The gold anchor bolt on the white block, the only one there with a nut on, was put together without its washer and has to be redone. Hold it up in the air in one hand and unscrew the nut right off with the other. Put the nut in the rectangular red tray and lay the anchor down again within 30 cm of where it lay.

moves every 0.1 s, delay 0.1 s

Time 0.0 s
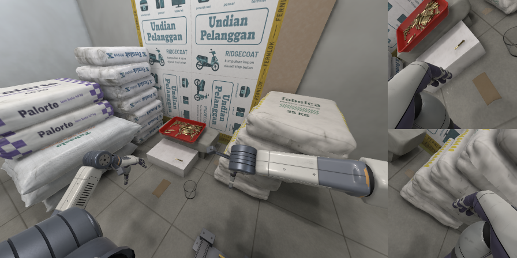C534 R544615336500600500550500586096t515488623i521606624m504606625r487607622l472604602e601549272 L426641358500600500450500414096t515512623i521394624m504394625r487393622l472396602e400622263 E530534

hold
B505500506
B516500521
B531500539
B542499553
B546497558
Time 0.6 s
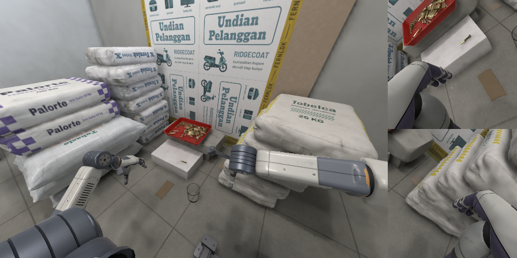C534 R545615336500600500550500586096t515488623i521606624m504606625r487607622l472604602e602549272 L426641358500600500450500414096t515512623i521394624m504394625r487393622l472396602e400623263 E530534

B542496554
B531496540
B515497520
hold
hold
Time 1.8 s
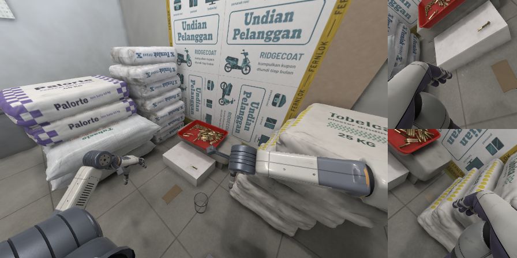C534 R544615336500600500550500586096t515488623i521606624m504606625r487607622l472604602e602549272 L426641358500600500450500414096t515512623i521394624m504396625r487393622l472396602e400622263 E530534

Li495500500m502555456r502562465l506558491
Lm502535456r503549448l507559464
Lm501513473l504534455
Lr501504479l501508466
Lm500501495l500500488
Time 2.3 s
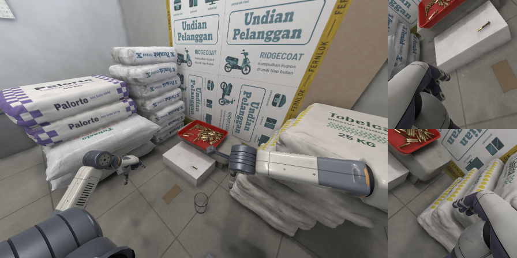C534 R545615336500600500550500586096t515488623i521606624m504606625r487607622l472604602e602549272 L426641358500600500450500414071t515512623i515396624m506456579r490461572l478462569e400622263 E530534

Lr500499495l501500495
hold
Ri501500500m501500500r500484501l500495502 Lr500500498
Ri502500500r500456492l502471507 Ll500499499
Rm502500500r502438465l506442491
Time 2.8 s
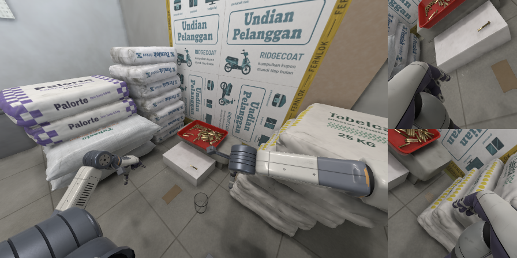C534 R545615336500600500550500586096t515488623i521606624m504606625r487603622l472603603e602549272 L426641358500600500450500414071t515512623i515396624m506456575r490460566l479462560e400622263 E530534

Ri502500500r503452448l507441463
Rr503478457l505466455
Rl501493468
Rr500500495l500501489
Rt500503501i500496501m500496500r500500496l500500494 Lt500497501i500503501
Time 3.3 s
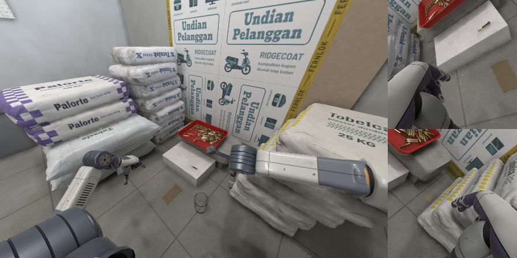C534 R545615336500600500550500586096t515488623i524605624m506606625r490540570l479539565e602549272 L426641358500600500450500414071t515512623i515396624m506456575r490460567l479461560e400622263 E530534

Rt500512501i500485501m500488500 L506502503t500488501i500512501
Rm500488500r500500497 L513505508t500489501
Rt500513500i500489500m500488500 L523510515500501500500t500488500i500511497
Rt500511500i500489500m500488500 L531513520t500491496i500510489
Rt500513500i500488500m500488500 L537515523500501500500t500489490i501512483
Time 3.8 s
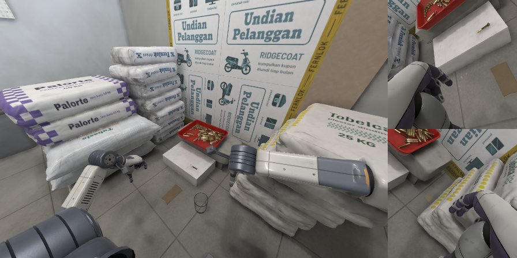C534 R544615336500600500550500586073t515502624i524589626m506592625r490540566l478539559e601549272 L432644361500600500449500414050t515499624i515411624m506456575r490460567l479461560e402624268 E530534

Rt500514500i500489500m500488500 L539515525500501500500t501488483i501510485
Rt500512500i500488500m500488500 L540516525500502500500t501491486i501509492
Rt500510500i500488500m500488500 L540516525t501489491i501510498
Rt500509500i500494500m500488500 L540516525501501500500t500489497i500505500e526509526
Rt500509500i500494500m500495500 L541516525501501500500t500492499i500505500e529509526
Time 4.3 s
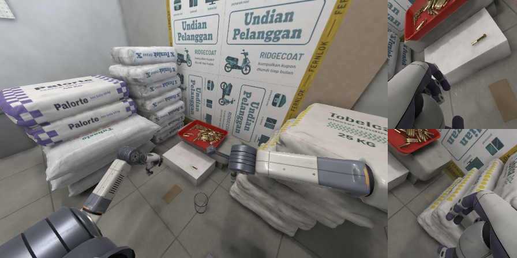C534 R545615336500600500550500586036t515520624i524570626m506573625r490540566l478539559e601549272 L451651374500600499447499415024t517481607i517429608m506456575r490460567l479461560e412627283 E530534

Rt500503500m500495500 L541516525501502500500t500498500i500503500e530507525
Rt500503500 L540516525t500501500
Rt500503499i500497499m500496499 L540516525500501500500t500501500
Rt500502500i500500499m500499500 L540516525500501500500
L540516525t500498499i500503499m500500499r500499499l500500499
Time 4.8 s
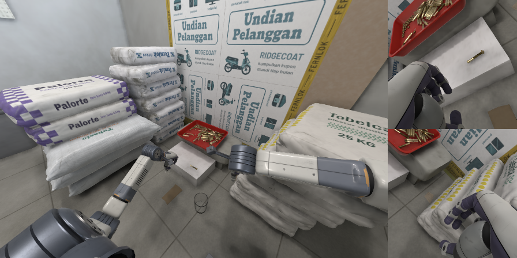C534 R545615336500600500550500586024t515526624i524566626m506566625r490540566l478539559e601549272 L470659385500600499445499416017t517477607i517432608m506457574r490460567l479461560e424629293 E530534

Ri500501500 L540517525501502500500t500499500i500501500m501500500l500501500
L540518525t500497499i500503499m500500499r500500499l500500499
L539519525t501498500i500499500m500500501l500500501
L537522525
L533526525r500500501
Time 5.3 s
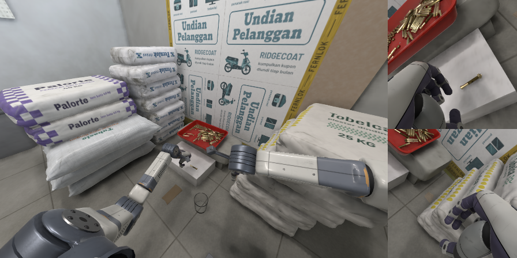C534 R544615336500600500550500586023t515527624i524566625m506566625r490540566l478539559e601549272 L490668397499600500443499418014t517474606i517435607m506457574r490460566l478461559e441628305 E530534

L525529522
L516529519501501499500
L508525513
L504519509
L501510504
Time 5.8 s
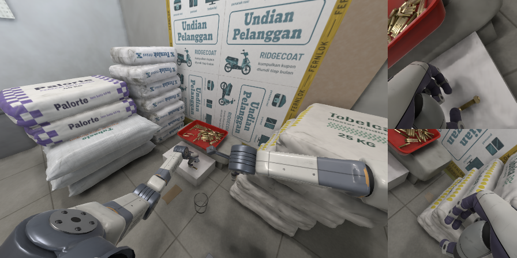C534 R544615336500600500550500586023t515527624i524566625m506566625r490540566l478539559e601549272 L501682408500600500443500418014t518473606i517433607m506457575r490460566l478461560e455622315 E530534

L500504502
hold
L500500500
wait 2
L499501497
L499501495
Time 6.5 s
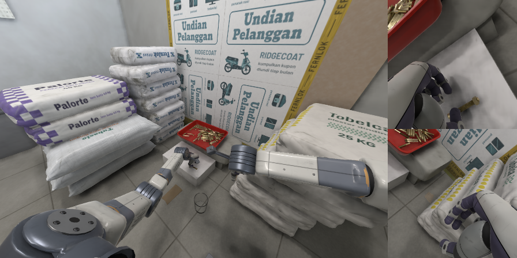C534 R544615336500600500550500586023t515527624i524566625m506566625r490540566l478539559e602549272 L501683409500600500443500418014t518473606i517433607m506457575r490460566l478461560e456622315 E530534

L498502495500501500500
L498502496
L498504497500501500500
L499504497
L500505498
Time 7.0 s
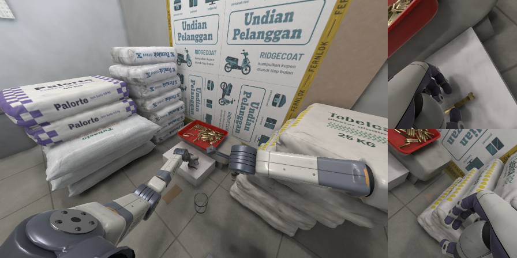C534 R545615336500600500550500586023t515527624i524566625m506566625r490540566l478539559e602549272 L501684407500600500442500419014t518473606i517433607m506457575r490460566l478461560e454623313 E530534

L500505499
L500506499
L500505500
L500505500
L500503500
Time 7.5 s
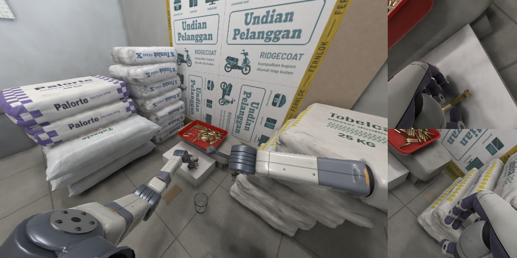C534 R545615336500600500550500586023t515527624i524566625m506566625r490540566l478539559e602549272 L500687406500600500442500419014t518473606i517433607m506457575r490460566l478461560e455623313 E530534

L500503500
L500503500
L500503500
L500503500
L500503500
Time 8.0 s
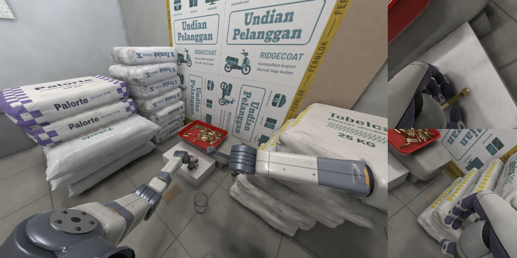C534 R545615336500600500550500586023t515527624i524566625m506566625r490540566l478539559e601549272 L500689406500600500442501419014t518473606i517433607m506457575r490460566l478461560e455623313 E530534

L500504500
L500500500i500499501
hold
hold
Li499498501
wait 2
L500501499t500495500i500504501
hold
Li501505500
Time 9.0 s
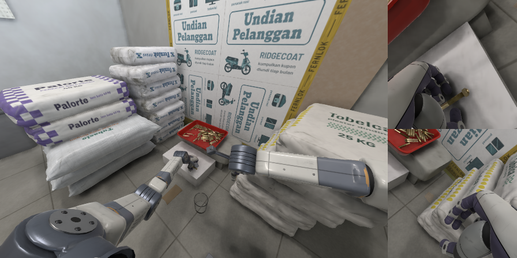C534 R544615336500600500550500586023t515527624i524566625m506566625r490540566l478539559e602549272 L500689406500600501442501419013t518473606i517433608m506457575r490460566l478461560e455623313 E530534

Lt500498500i501506500
hold
Lt500501500i501505500
Lt500504500i501505500
Li501505500
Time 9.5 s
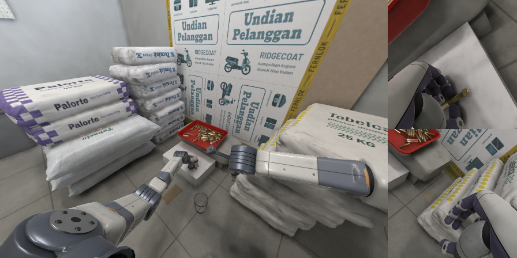C534 R545615336500600500550500586023t515527624i524566625m506566625r490540566l478539559e602549272 L500689406500600501442501419005t518468606i518440608m506457575r490460566l478461560e455623313 E530534

L500501500i500505500
Li500505500
Li500505500
Lt500498500i500501499m500500499r500500499l501500499
Lt500495499i500503498m500500497r500500498l501500498
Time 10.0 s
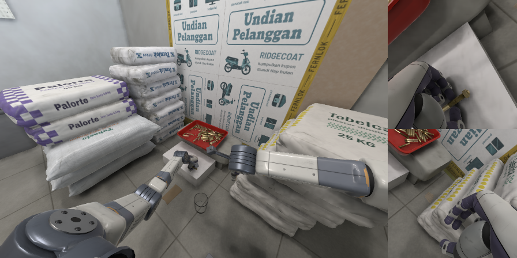C534 R545615336500600500550500586023t515527624i524566625m506566625r490540566l478539559e602549272 L501688406500600500442501419005t518472606i519446608m506457575r490460566l478461560e455623313 E530534

Lt500492498i501505497r500500497l501500497
Lm500500497r500500497
Lt500495498i501505498m500500497r500500497l501500497
Lt501495498i501506498m500500497r500500497
L500501500m500500497r500500497l500500498
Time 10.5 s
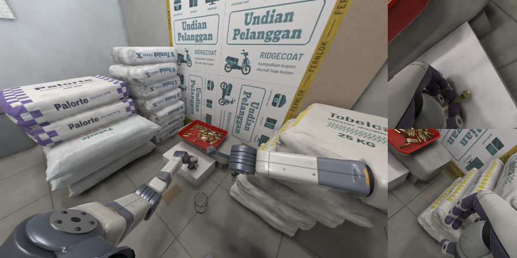C534 R544615336500600500550500586023t515527624i524566625m506566625r490540566l478539559e602549272 L500689406500600500442500419000t518466606i519448607m506456570r490460562l479461556e455623313 E530534

Lm500500497r500500497l500500498
Lt500496498i501506497m500500497l500500498
Lm500500497r500499497l500499498
hold
Lm500500497l500499498
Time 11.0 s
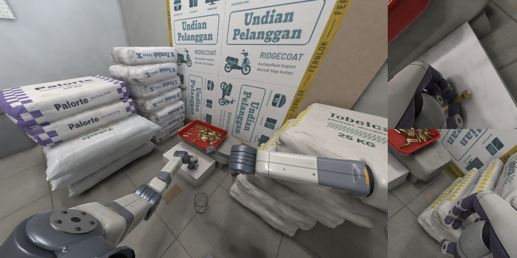C534 R545615336500600500550500586023t515527624i524566625m506566625r490540566l478539559e602549272 L500689406500600500442501419000t518465606i519448607m507456566r491460558l479460553e455623313 E530534

hold
Lm500499498r499499499l500499499
Lt501495498i502507496
L500500500t501491495i502511493m500499500r499498499
L500498500t501489494i501513491
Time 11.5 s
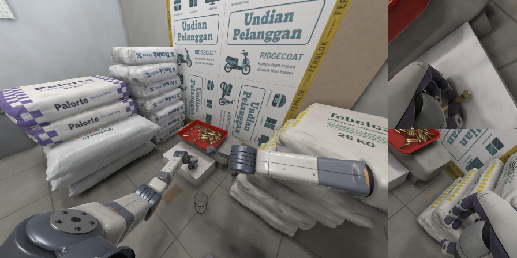C534 R545615336500600500550500586023t515527624i524566625m506566625r490540566l478539559e602549272 L500689406500600500442501419000t518465606i522449607m507456563r490458557l478459551e455623313 E530534

L500494500t501488494
L500489500t502488494i501513491
L499483497
L498479494
L497471490
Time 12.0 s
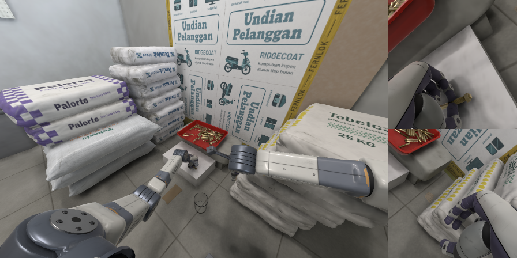C534 R544615336500600500550500586023t515527624i524566625m506566625r490540566l478539559e601549272 L500685406500600500442500419000t517465606i520449608m507455563r490457556l478459551e454624312 E530534

L496462486
L494457480
L493457474500499500500
L492459469501498499500
L492461465502498499500
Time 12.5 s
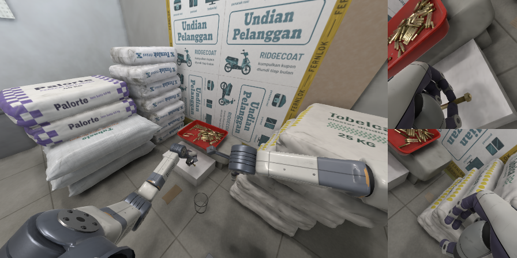C534 R545615336500600500550500586023t515527624i524566625m506566625r490540566l478539559e602549272 L498667397500600501442501418000t517465606i520449608m507455563r490457556l478459551e445628306 E530534

L491465462501498498500
L490467460501498499500
L490469458501498499500
L491469458501498499500
L491470458501498498500
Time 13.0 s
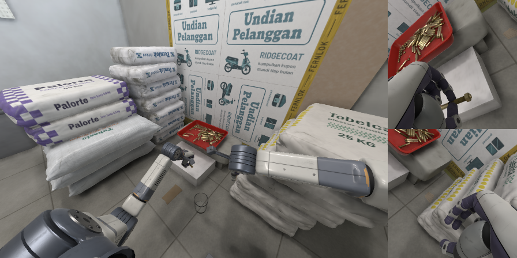C534 R545615336500600500550500586023t515527624i524566625m506566625r490540566l478539559e602549272 L493647376502600505446506416000t517465606i520449608m507455563r490457556l478459551e433633292 E530534

L491470459501497499500e490506478
L492473463501498499500t504488494i503514490
L493477468501498499500
L495484477
L496488483500499500500
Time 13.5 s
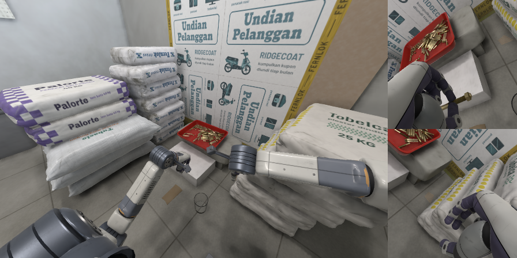C534 R545615336500600500550500586023t515527624i524566625m506566625r490540566l478539559e602549272 L489634358504600508449509414000t518465606i519449608m507455563r490457556l478459551e429635283 E530534

L498494491
L499498497500500500500
hold
hold
B500500501
B500500506
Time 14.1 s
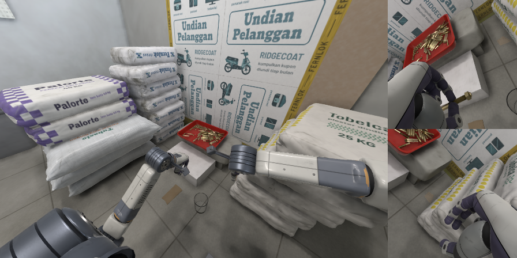C534 R545615336500600500550500586023t515527624i524566625m506566625r490540566l478539559e601549272 L488632355504600508450509414000t518465606i519449608m507455563r490457556l478459551e428635282 E530534

B501500514
B501500523
B501500531
B501500539
B502499546
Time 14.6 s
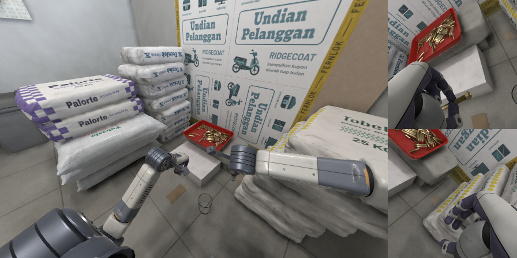C534 R544615336500600500550500586023t515527624i524566625m506566625r490540566l478539559e601549272 L488632355504600508450509414000t518465606i519449608m507455563r490457556l478459551e428635283 E530534

B502499553
B502499559
L500500500 B502499566
Lt502488495 B503499571
B503499575
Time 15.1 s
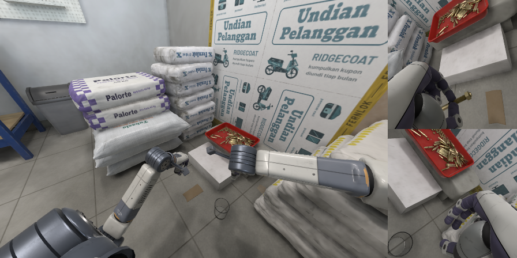C534 R544615336500600500550500586023t515527624i524566625m506566625r490540566l478539559e600549275 L488632355505600508450510414000t518465606i519449608m507455563r490457556l478459551e426635281 E530534

B503498579
B503498583
B503498584
B503498586
B503497587
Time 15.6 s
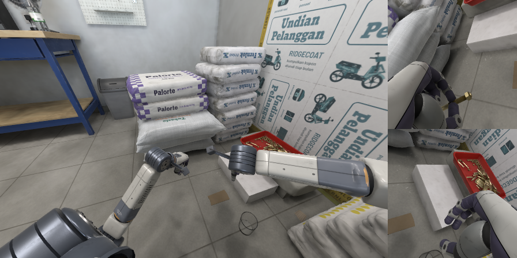C534 R544615336500600500550500586023t515527624i524566625m506566625r490540566l478539559e600549275 L488632355505600508450509414000t518465606i519449608m507455563r490457556l478459551e426635280 E530534

B502497587
B502497587
B502498585
B502497582
B502497578
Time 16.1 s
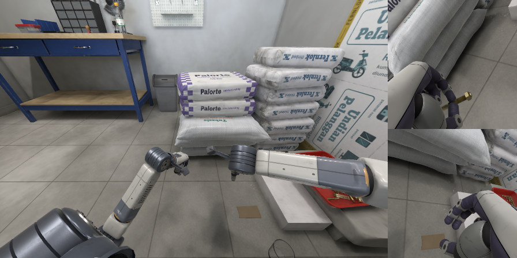C534 R544615336500600500550500586023t515527624i524566625m506566625r490540566l478539559e601549272 L488632355505600508450509414000t518465606i519449608m507455563r490457556l478459551e428635282 E530534

B502497575
B501497570
B500497565
B501498560
B501498553
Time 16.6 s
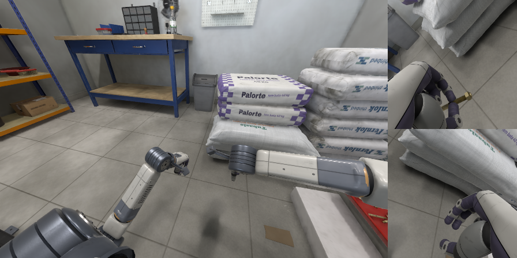C534 R545615336500600500550500586023t515527624i524566625m506566625r490540566l478539559e600549274 L488632355505600508450510414000t518465606i519449608m507455563r490457556l478459551e427635281 E530534

B500498546
B500499539
B500499532
B500499524
B500499516
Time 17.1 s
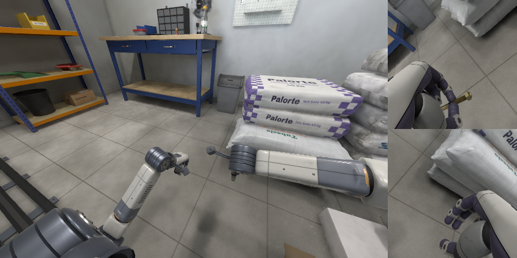C534 R545615336500600500550500586023t515527624i524566625m506566625r490540566l478539559e601549272 L488632355505600508450509414000t518465606i519449608m507455563r490457556l478459551e428635282 E530534

Li503514489 B500500508
hold
hold
hold
hold
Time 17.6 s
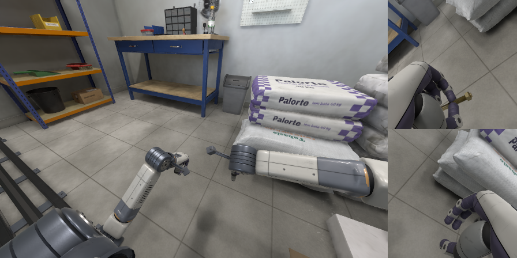C534 R544615336500600500550500586023t515527624i524566625m506566625r490540566l478539559e601549272 L488632355504600508450509414000t518465606i520450608m507455563r490457556l478459551e428635283 E530534

E495501
E477504
E447509
E412514
E381519
E361522
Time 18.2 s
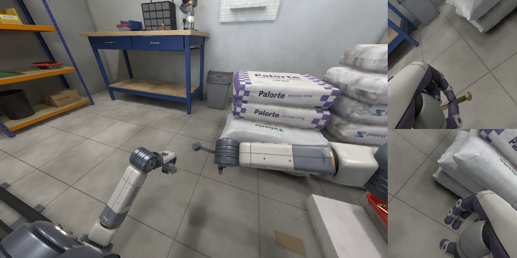C536 R519615344500600500529500596023t515527624i524566625m506566625r490540566l478539559e589548294 L459631349502600509470509405000t518465606i520450608m507455563r490457556l478459551e417634265 E517536

E354524
E359523
E378520
E409515
E446509
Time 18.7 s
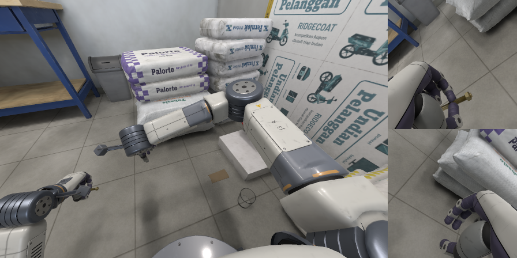C542 R444612331500600500465500594023t515527624i524566625m506566625r490540566l478539559e530545335 L393629300496600509535509407000t518465606i520450608m507455563r490457556l478459551e412632207 E479542

hold
hold
hold
hold
hold
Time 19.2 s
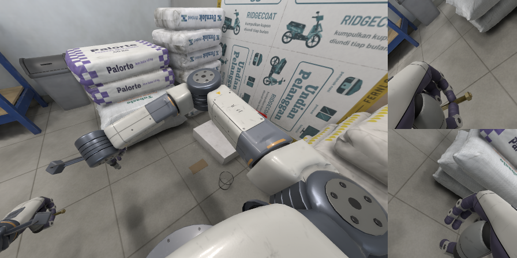C544 R425612319500600500448500585023t515527624i524566625m506566625r490540566l478539559e509545339 L382628279495600508552509415000t518465606i520450608m507455563r490457556l478459551e417631191 E468544

hold
R503499502497501502500 L505498503501500500500
R507498503494502505500 L512496507502499500500
R513496506490504508500 L520493512503499499500
R516495507488505510500 L525492515504498499500t502489496i503514488
R519495508486506511500 L529491518505498499500
R520496508485506512500 L530491519505498499500
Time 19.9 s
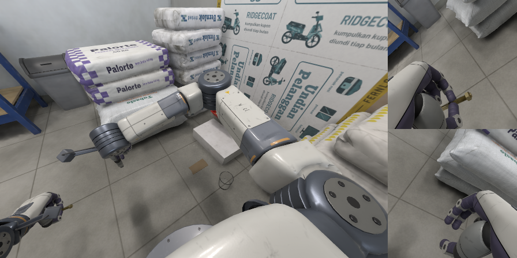C544 R430610321488598487452506588023t515527624i524566625m506566625r490540566l478539559e523548344 L390625284496599512553513416000t518465606i520450608m507455563r490457556l478459551e421633197 E468544

R520495508484506513500 L531490519505498499500
R520496509484506513500 L531490519505498499500
R520495509484506513500 L532489519505498499500
R520496508484506512500 L531490519505498499500e508502517
R520496507484506512500 L531490519505498499500e500500514
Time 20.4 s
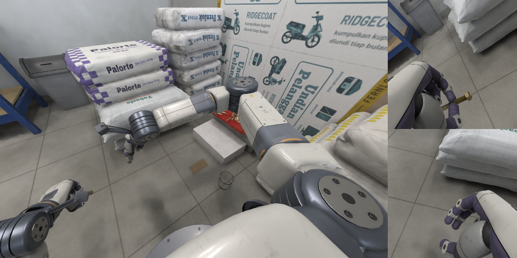C544 R438607324467588466458519589023t515527624i524566625m506566625r490540566l478539559e542554347 L404621293497598520556518419000t518466607i520450608m507455563r490457556l478459551e428635204 E468544

R519496508484506512500 L530491519505499499500e494498513
R520496508484506513500 L531490519505499499500e494497515
R520497507484506513500 L531490519505498499500e493496517
R520497507484506513500 L531490519505498499500e490495519
R519497507484506513500 L531491519505498499500e488494521
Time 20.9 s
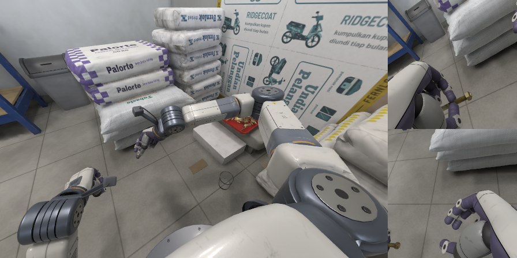C544 R448604327444564448462536585023t515527624i524566625m506566625r490540566l478539559e569562344 L421615303497596529559525424000t518466607i520450608m507455563r490457556l478459551e425634214 E468544

R519497507484506512500 L531490519505498499500e493494523
R519497506484506512500 L531490519505498499500e496493525
R520497506484506513500 L531490519505499499500e504495526
R520498504485506512500 L530491518505499499500e512498525
R517498499489504509500 L527491516504499499500e518500522
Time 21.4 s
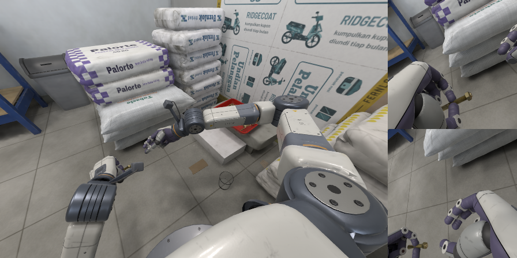C544 R457602330427535441461550578023t515527624i524566625m506566625r490540566l478539559e586566337 L436610313497593537562531428000t518466607i520450608m507455563r490457556l478459551e425632226 E468544

R512499493494502505500 L523493514504498499500e517499518
R502501489 L517495510503499499500
R494504488498501499500 L512497507
R492503492490503493500 L506498504501500500500
R496502497481506485500
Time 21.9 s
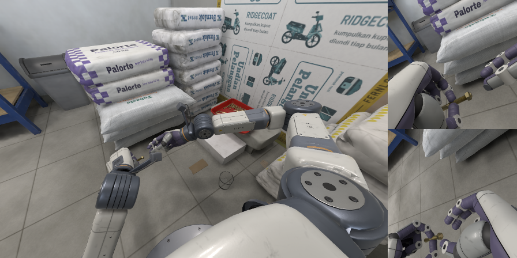C544 R459602326423525441461555574023t515527624i524566625m506566625r490540566l478539559e587567335 L446607318498591542564533431000t518466607i520450608m507455563r490457556l478459551e431631232 E468544

R499500501469510476500
R500500500461513469500e472485515
R500500500456514466500
R500500499455514465500
R500500499454514464500
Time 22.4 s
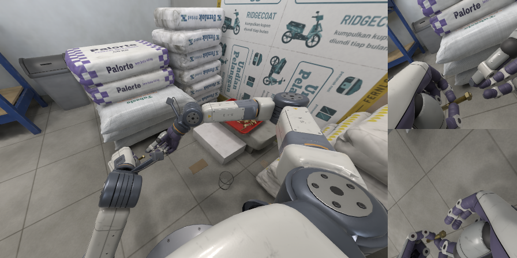C544 R459602326423525442501593538023t515527624i524566625m506566625r490540566l478539559e578562341 L446607319497591542564534431000t518466607i520450608m507455563r490457556l478459551e431631232 E468544

R499499500455514465500
R499500500455514465500e464500509
R500500500455514465500
R500500500455514465500
R500500500454515465500 L500500500
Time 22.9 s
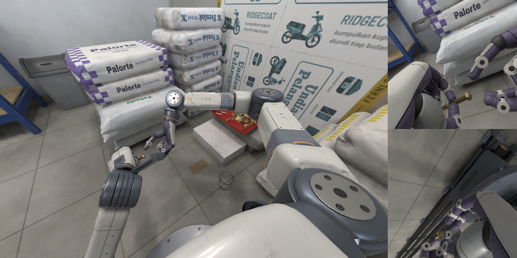C544 R459602326423525441555573460023t515527624i524566625m506566625r490540566l478539559e561562346 L446607319497591542564534431000t518466607i520450608m507455563r490457556l478459551e431631232 E468544

R499501500455515466500
R499501500455515466500
R500501500455515465500e492519497
R500501500455514466500
R500500500455515466500
